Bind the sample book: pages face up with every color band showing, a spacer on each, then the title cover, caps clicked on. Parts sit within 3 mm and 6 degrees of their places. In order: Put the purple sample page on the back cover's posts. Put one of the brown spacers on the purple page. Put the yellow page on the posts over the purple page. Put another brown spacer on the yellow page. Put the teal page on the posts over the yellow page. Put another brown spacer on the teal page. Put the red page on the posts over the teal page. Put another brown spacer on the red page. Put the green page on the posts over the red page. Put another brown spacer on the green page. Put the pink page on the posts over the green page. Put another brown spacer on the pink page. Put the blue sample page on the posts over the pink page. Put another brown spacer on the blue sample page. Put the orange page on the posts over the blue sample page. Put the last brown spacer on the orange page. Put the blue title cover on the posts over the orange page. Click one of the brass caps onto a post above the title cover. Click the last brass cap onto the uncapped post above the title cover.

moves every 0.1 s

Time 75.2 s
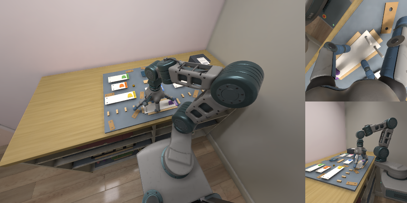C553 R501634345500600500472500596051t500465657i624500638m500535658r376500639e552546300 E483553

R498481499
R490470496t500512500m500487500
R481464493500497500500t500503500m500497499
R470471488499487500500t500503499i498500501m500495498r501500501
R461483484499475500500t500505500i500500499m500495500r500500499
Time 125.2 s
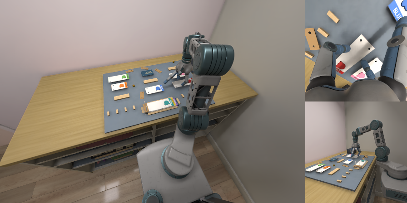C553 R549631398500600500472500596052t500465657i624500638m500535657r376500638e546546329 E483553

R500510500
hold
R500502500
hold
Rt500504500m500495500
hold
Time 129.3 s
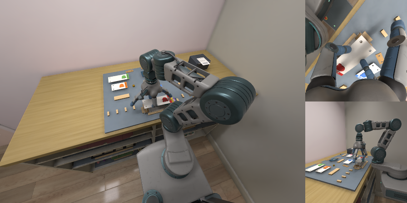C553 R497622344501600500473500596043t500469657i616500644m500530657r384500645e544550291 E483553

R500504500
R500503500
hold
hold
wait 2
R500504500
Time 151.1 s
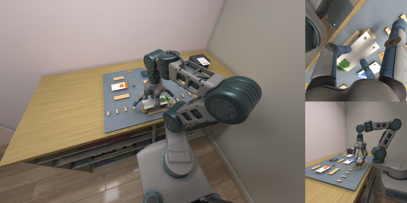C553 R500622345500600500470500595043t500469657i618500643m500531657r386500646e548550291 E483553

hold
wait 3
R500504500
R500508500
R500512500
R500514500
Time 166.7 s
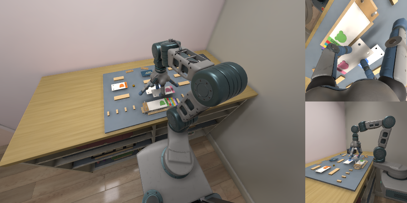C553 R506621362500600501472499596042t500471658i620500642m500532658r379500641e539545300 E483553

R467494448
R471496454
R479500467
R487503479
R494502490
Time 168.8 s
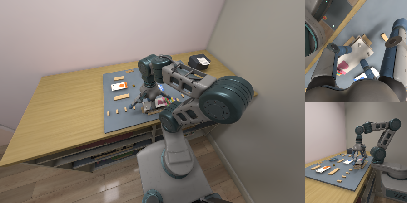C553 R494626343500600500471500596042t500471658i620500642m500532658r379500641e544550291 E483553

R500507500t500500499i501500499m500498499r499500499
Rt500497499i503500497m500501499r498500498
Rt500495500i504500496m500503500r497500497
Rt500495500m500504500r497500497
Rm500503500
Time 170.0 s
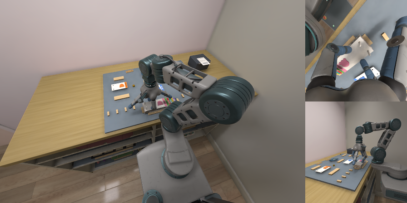C553 R496625344500600500471500596036t500473658i624500639m500528658r376500638e544550291 E483553

R535493513499494500500
R550498520498489499500t500502499i499500501m500497499r502500502
R558501523498483499500t500504500i500500499m500495500r499500500
R562503524498480498500t500501499m500498499r500500501
R564504524498480498500t500501500i499500501m500498499r502500502
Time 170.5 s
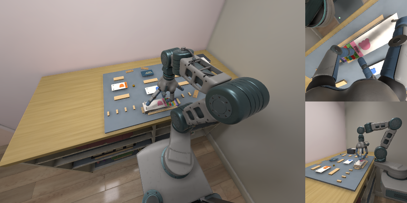C553 R518624352501600497452503588022t500480657i623500639m500520657r376500638e548548290 E483553

R564504524498480497500i501500500m500499500r501500500
R564504524498480497500t500501500i499500501m500498500r501500501
R563504524498479497500i496500503m500498500r502500501
R562504524499480497500t500503501i501500499m500498501r498500499
R559505523499481496500t500501500i501500500m500499500r501500500
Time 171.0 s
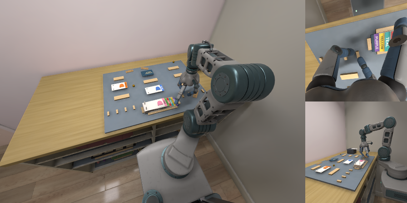C553 R555626366506600493421508561018t500481657i621500640m500518657r378500640e552544300 E483553

R552506521500483496500t500502501i503500498m500499501r498500498
R538507515500487497500t500501499i499500500m500497499r501500500
R524507510500492498500t500499500i501500499m500499500r498500499
R510504505t500501500
R503502502m500501500
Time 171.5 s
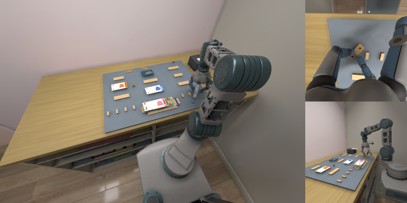C553 R573629373510599494411511544015t500482657i623500639m500516657r377500639e556544309 E483553

R500500500501500499500
hold
hold
hold
hold
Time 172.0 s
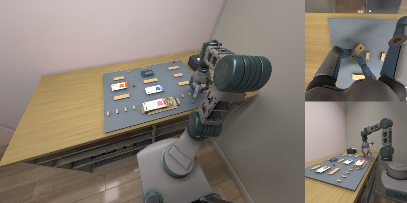C553 R573629373511599495411512544015t500483657i624500638m500517657r376500638e556544309 E483553

R499505500499500498500
R499509501499500497500
R499511501498500497500
R499510500498501497500
hold
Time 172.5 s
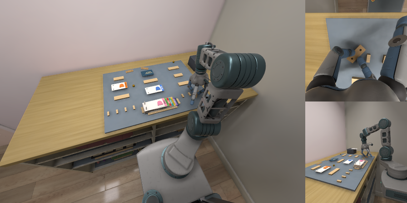C553 R573633373515599492412517545015t500483657i624500638m500517657r376500638e555544312 E483553

R500502500500500499500
hold
R500500500t500505500m500496500
hold
Rt500505500m500496500
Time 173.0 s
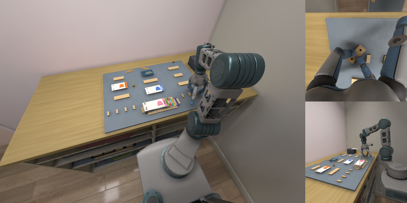C553 R573634373516598492412517545009t500487658i624500638m500515657r376500638e555544312 E483553

Rt500505500m500496500
Rt500501499m500499499
Rt500503498i496500504m500495498r502500502
Ri494500506m500495497r504500504
Ri493500506r505500505
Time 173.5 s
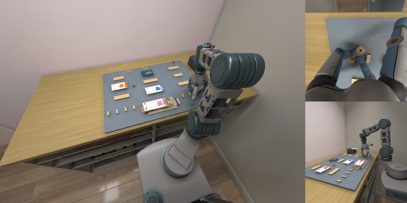C553 R573634373515598492412517545007t500488658i621500641m500514658r378500640e555544312 E483553

Ri496500503r505500504
hold
Ri497500503r502500502
Ri494500504r504500503
R500495500r505500504
R500487500i498500501r502500502
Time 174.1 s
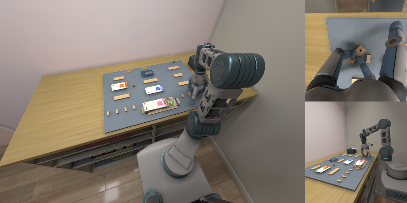C553 R573633373515598492412517545007t500488658i614500646m500514658r384500645e555544312 E483553

R494476498500499500500i499500501r502500501
R485466495500496501500
R471467490499492502500i499500501r499500499
R456477484498489504500r502500501
R444489480498486505500
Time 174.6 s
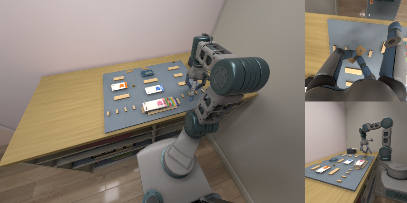C553 R564620370514599493409515538007t500488658i612500648m500514658r386500646e553543304 E483553

R438496478498484505500e500502480
R436499477497484505500
R437500476496484505500
R436500476496484505500
R436500477496484505500
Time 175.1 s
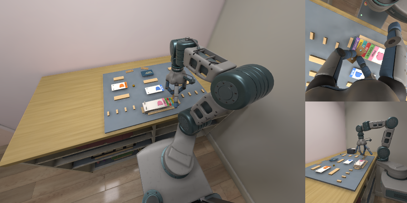C553 R528618357508599492401508507007t500488658i612500648m500514658r388500648e551545297 E483553

R436500477496484505500
R436500477496484505500
R439501478496484505500
R443503480495486505500
R454505484496489504500
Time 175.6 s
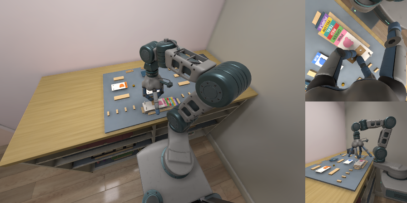C553 R496618345504599487402501479007t500488658i612500648m500514658r388500648e541545301 E483553

R469507489497492503500
R483506493498495502500
R493504497
hold
hold
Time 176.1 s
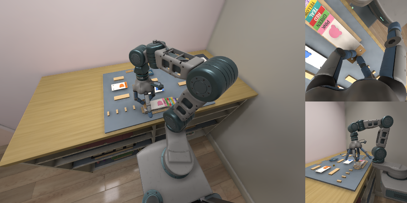C553 R487620342503599485404498471007t500488658i612500648m500514658r388500648e536544304 E483553

hold
R500501500
R500503500499500500500
R500505500
R500506501
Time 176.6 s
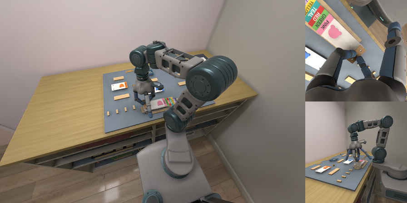C553 R487621342503599484404498471007t500488658i612500648m500514658r388500648e536544305 E483553

R500506500
R500505500
R500505500
R500505500
R500505500
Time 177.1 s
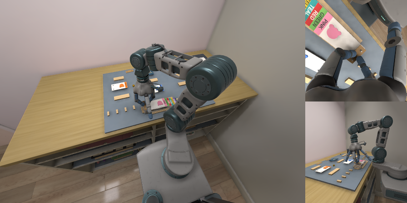C553 R487624342503599484404498471007t500488658i612500648m500514658r388500648e536544305 E483553

R500505500
R500505500
R500506500
Rt500502499i501500499m500496498r499500499
R500502500t500500499i506500496m500498499r494500496
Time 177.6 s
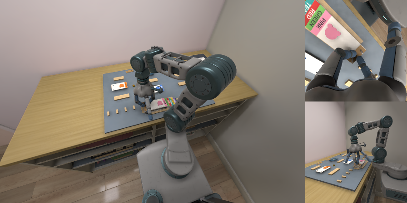C553 R487627342503599484404498471007t500488658i612500648m500514658r388500648e536544306 E483553

Rt500497500i511500492m500501500r491500493
Rt500496500i511500491m500502500r491500493
Rt500496500r492500493
hold
Rt500499500
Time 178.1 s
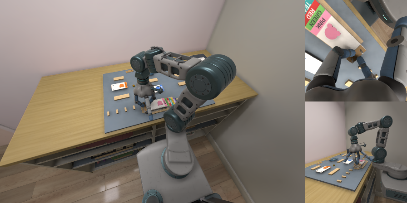C553 R487627342503599484404498471013t500484657i623500639m500516658r378500640e536544306 E483553

hold
hold
R500491500t500488500m500512500
R501483502501503500500t500481500m500519500
R503478512502514500500
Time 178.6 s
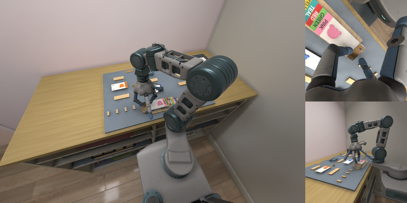C553 R487622343502599485403498475039t500470657i624500639m500528658r376500638e536544305 E483553

R505478523502526500500
R507486532503535500500
R508496536504539499500
R509503538504540498500
R508506538504540498500
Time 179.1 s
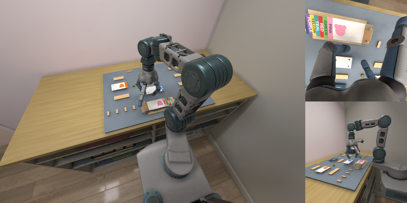C553 R491618361496600492408499539052t500465657i624500638m500535658r376500638e533544306 E483553

R508508538504540498500
R508509538504540497500
R508514536503541496500
R506518533503539496500
R504519523502532496500
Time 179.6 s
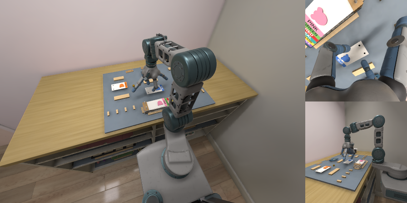C553 R495625379498600499457501590052t500465657i624500638m500535658r376500638e526543315 E483553

R503518513502523497500
R501511505501512499500
hold
hold
hold
hold
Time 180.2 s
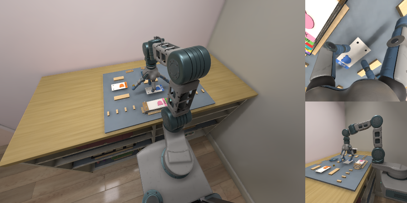C553 R495629382500600500472500596052t500465657i624500638m500535658r376500638e523544318 E483553

hold
hold
R500505500
R500510500
R500511500
R500509500
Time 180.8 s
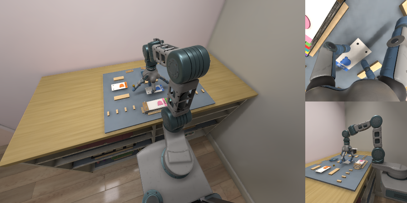C553 R495632382500600500471500596052t500465657i624500638m500535658r376500638e523544319 E483553

hold
R500502500
hold
Rt500505500m500494500
hold
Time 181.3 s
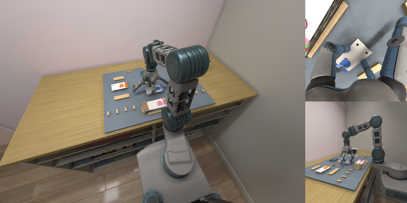C553 R495633381500600500471500596047t500467657i624500638m500533658r376500638e523544319 E483553

hold
Rt500501500
Rt500501500i499500501m500497499r501500501
Rr502500502
Ri498500502
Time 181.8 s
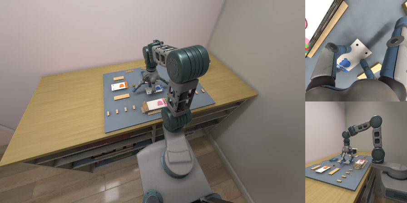C553 R495633381500600500471500596043t500468658i623500639m500530658r377500639e523544319 E483553

Ri498500502r503500503
Rr503500503
Rr504500503
hold
R500499500
R500493500
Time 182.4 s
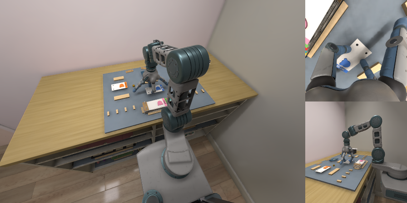C553 R495633381500600500471500596043t500468658i621500641m500530658r382500643e523544319 E483553

R500485499
R500475494
R499469486e510499482
R498471471
R498479458500501499500
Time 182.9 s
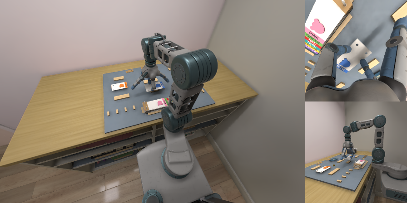C553 R495621375500600500471500596043t500468658i621500641m500530658r382500643e527543311 E483553

R497489448
R497497444
R498502448
R498503455499501500500
R498505468
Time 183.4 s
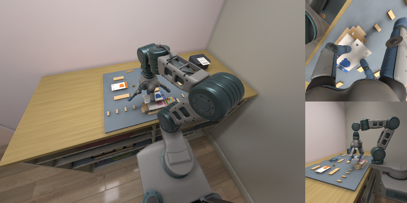C553 R493618349500600501473499596043t500468658i621500641m500530658r382500643e538549291 E483553

R499506480
R499504491
hold
hold
hold
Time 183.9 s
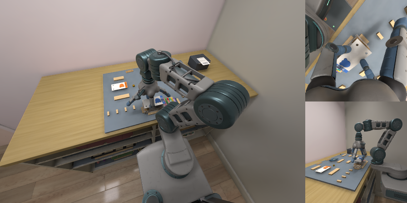C553 R493620343500600500473500596043t500468658i621500641m500530658r382500643e540551289 E483553

R500502500
R500504500
R500505500
R500505500
hold
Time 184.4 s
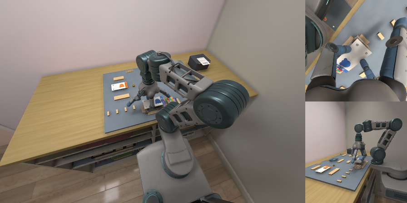C553 R493622344500600500473500596043t500468658i621500641m500530658r382500643e540551289 E483553

hold
hold
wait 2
R500504500
R501508500
R501510500
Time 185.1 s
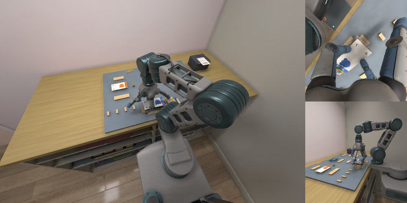C553 R493624343500600500473500596043t500468658i621500641m500530658r382500643e540551289 E483553

R500509500m500498499
Rt500500499m500500499r498500499
R500501500t500498500i502500498m500503500r497500498
Rt500497500i503500497m500505500r495500496
Rr495500496
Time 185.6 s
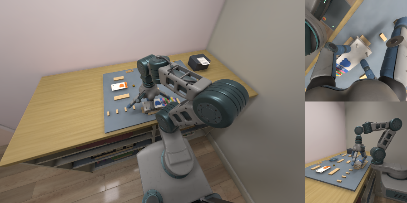C553 R493626344500600500473500596048t500466658i623500639m500533658r379500640e539551289 E483553

hold
hold
hold
R500494502t500507500m500494500
R499489505t500503499m500498499
R498489518500498500500i499500501m500497499r502500502
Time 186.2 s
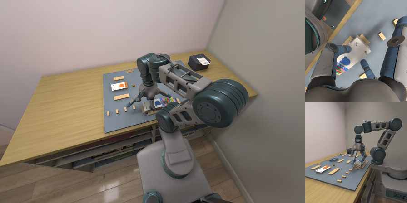C553 R493624344500600500473500596044t500469658i624500638m500532657r376500638e539550289 E483553

R497494532500495500500t500505500i500500499m500495500r501500500
R496499547499484499500t500504500i500500499m500492500
R495502555500473498500i501500499m500497501r499500499
R495504559501466498500t500505500m500496500
R495505559501462498500t500501500
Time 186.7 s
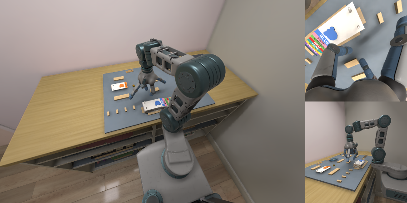C553 R491623368502600499442502581034t500473657i624500637m500527657r376500638e527544309 E483553

R494505558501460498500t500501500i497500503m500498499r503500503
R494505558502460498500t500501499i499500501m500498499r501500501
R494505558503461498500t500502500i497500503r503500502
R495504558503461499500t500501500i500500499m500499500r499500499
R494504558503460499500i498500501r501500501
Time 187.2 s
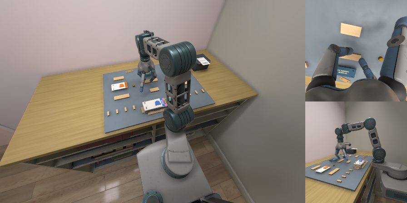C553 R488625399504600503403504522029t500476657i622500640m500524656r378500640e517548334 E483553

R495505558503460499500i499500501m500499500r502500502
R495505556504462499500t500501501i502500498m500499501r499500499
R495504553504464499500t500501500i501500500m500499500r500500499
R495503547504468500500i498500501r501500501
R495503540503473500500i501500499m500500501r498500498
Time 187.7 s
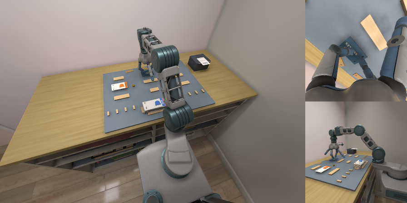C553 R486628427501600509410505457027t500477657i623500639m500523657r378500640e510561354 E483553

R497502533503478500500
R497502528502481500500r498500498
R497502525502483500500
R497504523502485500500
R498505519501490501500m500500499
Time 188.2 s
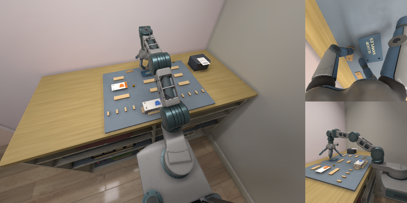C553 R484629442498599512430507429028t500477657i624500638m500523658r376500638e505575366 E483553

R499506515501494501500
R500504509e495516508
R499501503e494505502
Re497500500
hold
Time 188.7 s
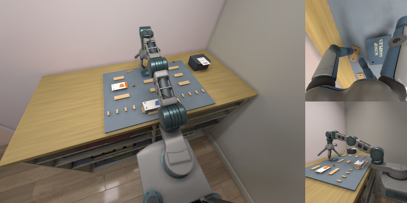C553 R484631446497599512434507425027t500477657i624500638m500523657r376500638e505582370 E483553

R501500501500500500500
R499500500
hold
hold
R499504501
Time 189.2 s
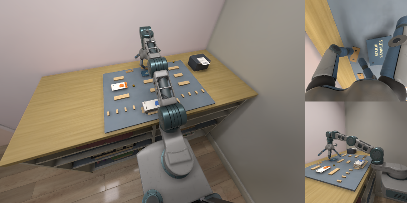C553 R484631446497599512434507425027t500477657i624500638m500523657r376500638e504583370 E483553

R498509503
R499511503
R500510503
R500506501
hold
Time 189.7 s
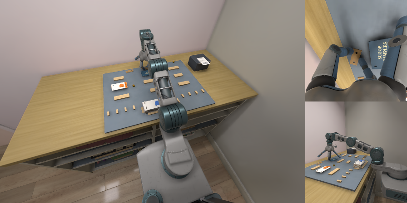C553 R484635448497599512434507425027t500477657i624500638m500523657r376500638e504585371 E483553

hold
Rt500504500m500496500
hold
Rt500504500
Rt500504500m500496500
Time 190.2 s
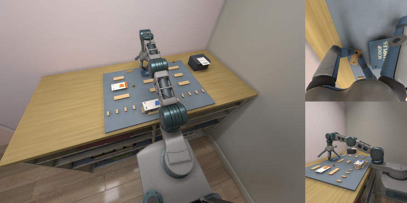C553 R484635448497599512434507425021t500480657i624500638m500520657r376500638e505584371 E483553

Rt500504500m500496500
Rt500504500
Rt500505500m500496500
Rt500499500m500496500
Rm500495500
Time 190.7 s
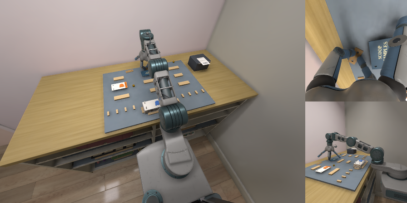C553 R484635448497599512434507425013t500485658i624500638m500516657r376500638e505584371 E483553

Rt500498500m500495500
Rm500495500
Rm500495500
Rm500494500
Rm500494499
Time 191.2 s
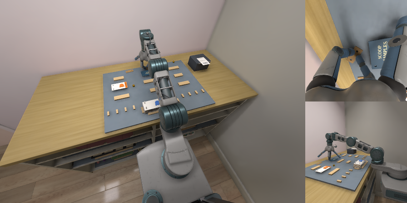C553 R484635448497599512434507425010t500482658i624500638m500511658r376500638e505584371 E483553

Rt500505498i498500502m500495497r502500502
Ri494500505r504500504
Ri494500506r505500505
Ri494500505r507500506
Ri494500505r504500503
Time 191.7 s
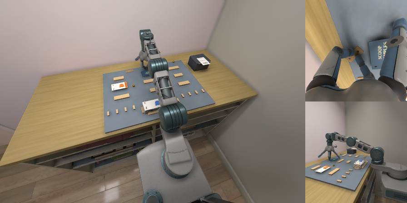C553 R484635448497599512434507425008t500483658i619500643m500509657r381500642e505584371 E483553

Ri497500503m500496498
Ri497500502r503500502
Ri499500500r505500503
hold
Ri497500502r504500503
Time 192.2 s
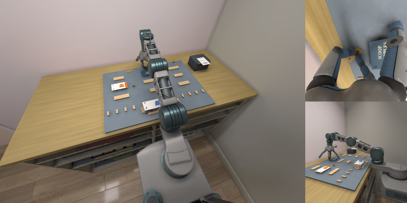C553 R484635448497599512434507425008t500483658i615500646m500509657r388500647e505584371 E483553

hold
hold
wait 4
R499500500
hold
hold
